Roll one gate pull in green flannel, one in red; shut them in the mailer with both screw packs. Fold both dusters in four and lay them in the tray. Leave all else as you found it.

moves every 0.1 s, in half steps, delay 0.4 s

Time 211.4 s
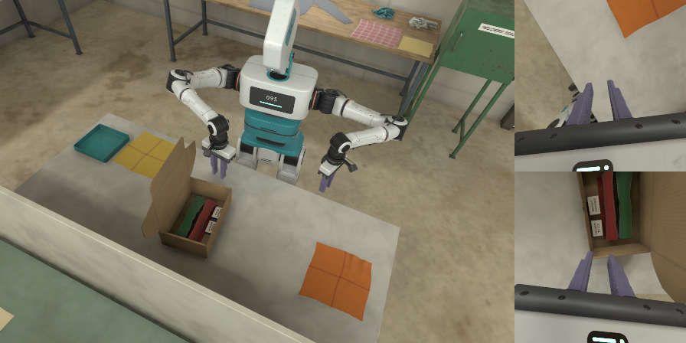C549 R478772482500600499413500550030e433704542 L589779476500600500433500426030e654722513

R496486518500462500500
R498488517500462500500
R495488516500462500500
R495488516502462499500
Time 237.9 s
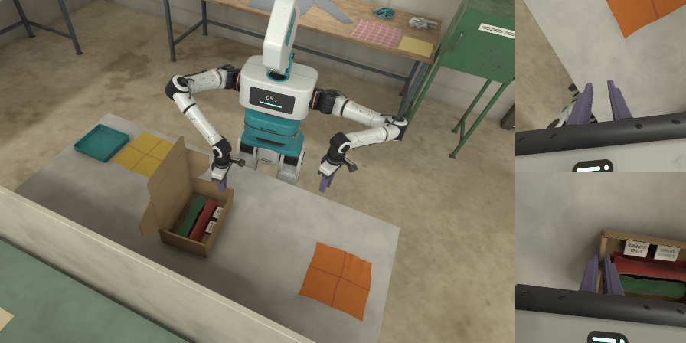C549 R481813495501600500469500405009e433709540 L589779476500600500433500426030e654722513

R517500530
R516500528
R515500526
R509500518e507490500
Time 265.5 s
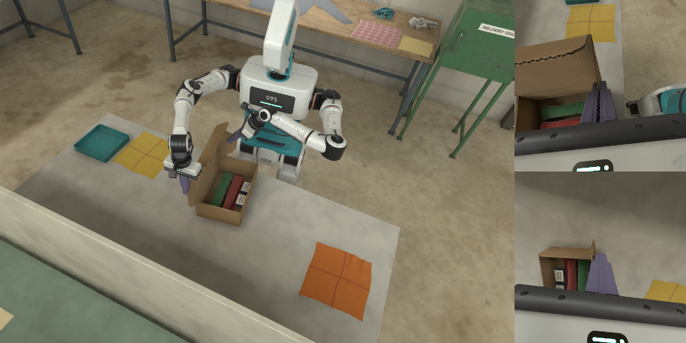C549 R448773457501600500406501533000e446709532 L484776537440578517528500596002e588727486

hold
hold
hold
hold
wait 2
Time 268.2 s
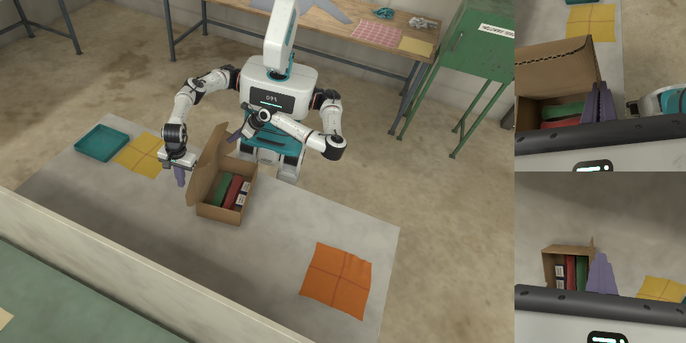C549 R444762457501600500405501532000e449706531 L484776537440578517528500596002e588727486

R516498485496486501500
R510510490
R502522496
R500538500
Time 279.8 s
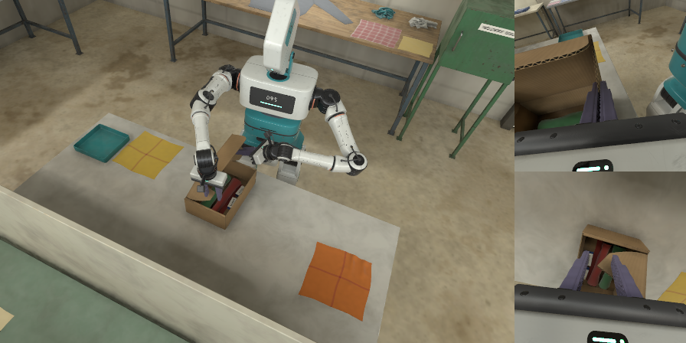C549 R474782460507599514405502531045e459715525 L493784529424547544552505585002e619758494

hold
hold
hold
hold
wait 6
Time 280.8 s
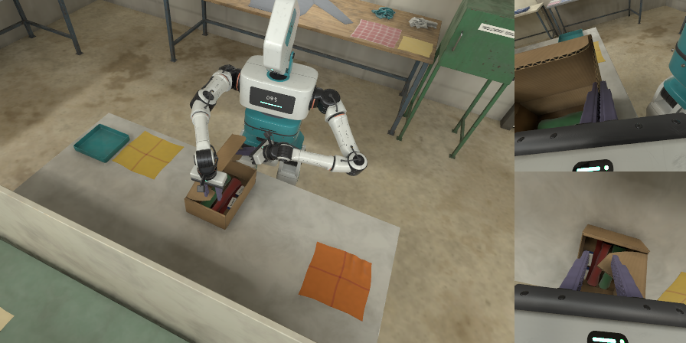C549 R473782460507599514405502531045e459715525 L493784529424547544552505585002e619758494

hold
R504506499 L500508500502500506500
R509512496 L504512499504500512500
R512518496 L508516497506500515500
R512520496 L508518497508500517500
R512520496 L508520497508500517500
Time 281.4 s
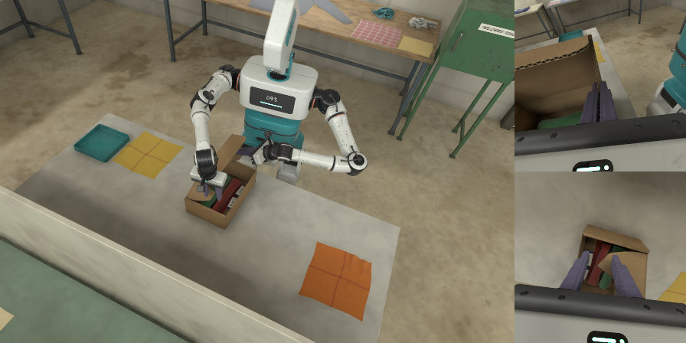C549 R473782460507599514405502531045e459715525 L493784529424547544552505585002e619758494

R512520493 L508520497508500517500
R511522494 L508520497508500517500
R509522496 L508520497506498515500
R510522497 L506520498506498515500
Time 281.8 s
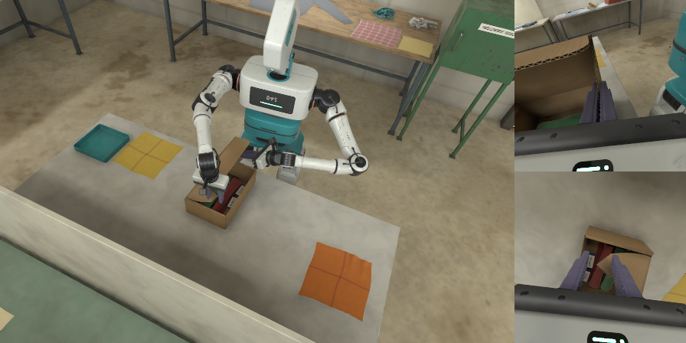C549 R476786459507599515405502531045e462718524 L495787528419535547552507585002e626768501

R510522497 L506520498506500515500
R508524497 L505520496506500515500
R508524497 L505520496506500515500e501528527
R506518498 L503518498506498511500
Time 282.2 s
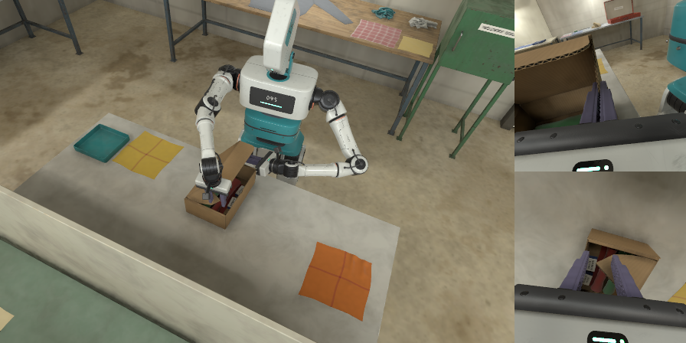C549 R478790458507599514405502531045e465721523 L497791527415521548551508586002e629777510

R503512498 L502512499505498506500
hold
L499504498500500500500
hold
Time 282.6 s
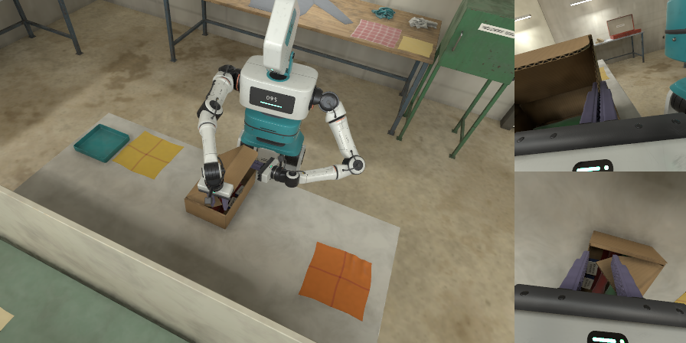C549 R480795457507599515405502531045e467724522 L499796526413508549550510586002e629784516

hold
hold
hold
hold
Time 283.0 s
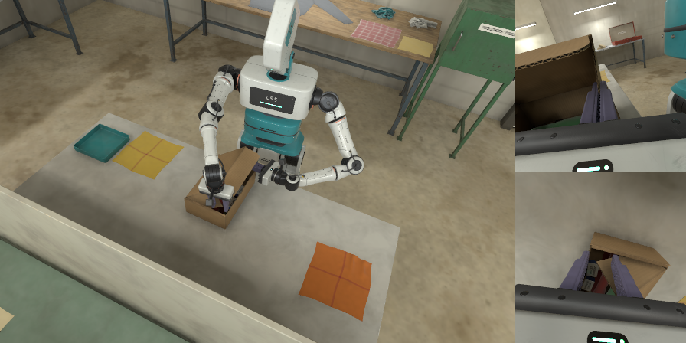C549 R481797457507599514405502531045e467725522 L499797526413505549549510586002e629785517

hold
hold
hold
hold
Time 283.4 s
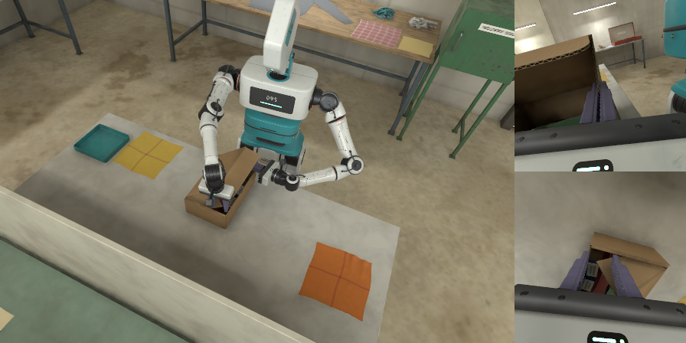C549 R480796457507599514405502531045e467725522 L499797526413505549549510586002e629785517

hold
hold
hold
hold
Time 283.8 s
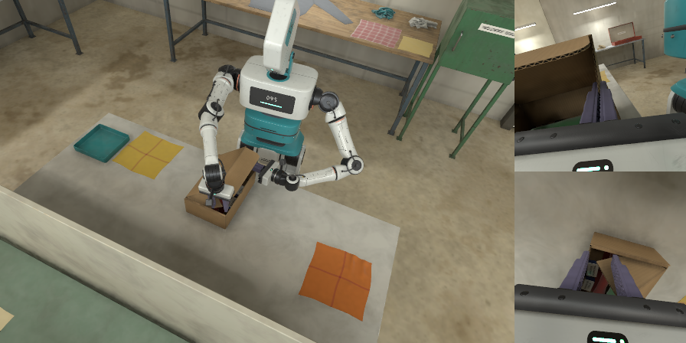C549 R480796457507599514405502531045e467725522 L499797526413505549549510586002e629785517

hold
hold
hold
hold
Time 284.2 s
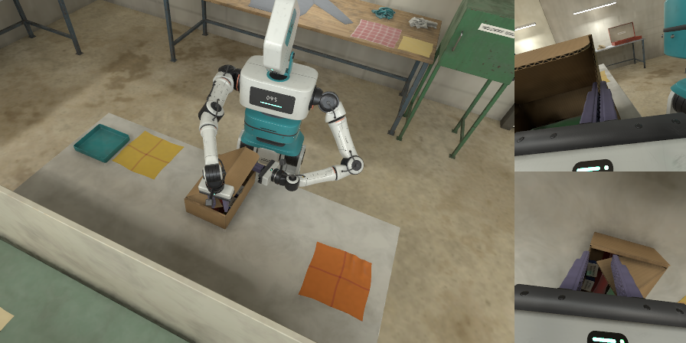C549 R480796457507599514405502531045e467725522 L499797526413505549549510586002e629785517

hold
hold
hold
hold
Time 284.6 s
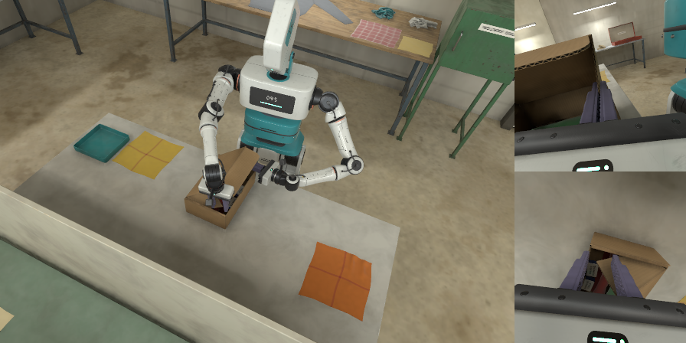C549 R480796457507599514405502531045e467725522 L499797526413505549549510586002e629785517

hold
hold
hold
hold
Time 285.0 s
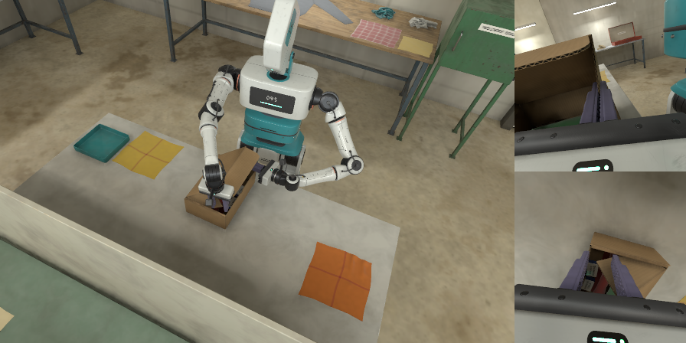C549 R480796457507599514405502531045e467725522 L499797526413505549549510586002e629785517

hold
hold
hold
hold
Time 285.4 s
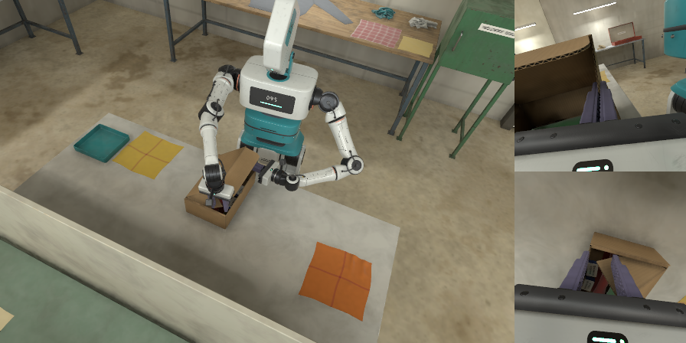C549 R480796457507599514405502531045e467725522 L499797526413505549549510586002e629785517

hold
hold
hold
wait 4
R495500496497502502540 L500502500502498499500
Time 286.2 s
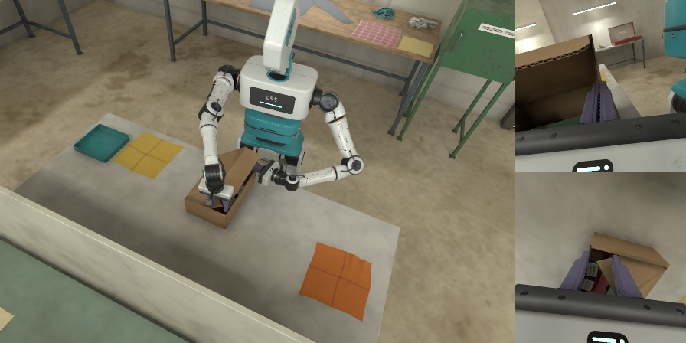C549 R480796457507599514405502531045e467725522 L499797526413505549549510586002e629785517

R490496493494506505500 L501502502502496499500
R486488488489508506500 L501502502503496498500
R485478486486510508500e470456513 L501502502503496498500
R487466490486510508500
R494454495489508506500 L501502502502496499500
